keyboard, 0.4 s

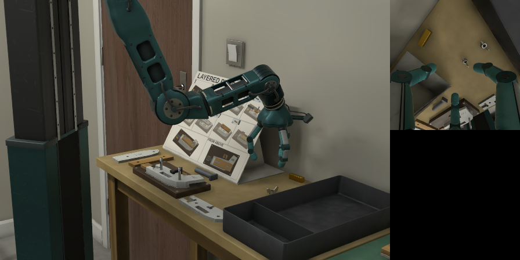R 226 508 1514, -2 100 -1, -63 -2 -78, 83, tips 0 -50 152, 43 25 152, -43 25 152. Base. Camera 607, 0 27 96, 100 -1 0

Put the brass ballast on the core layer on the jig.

> d33 f43 w16 e6
